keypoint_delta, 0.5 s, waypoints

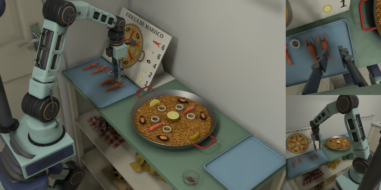R -118 1022 1470, 0 100 0, 57 0 -82, 34. Base. Camera 1898, 0 61 79, 100 0 0

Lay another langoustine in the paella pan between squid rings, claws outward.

R484526527500500502500500502 B500499500
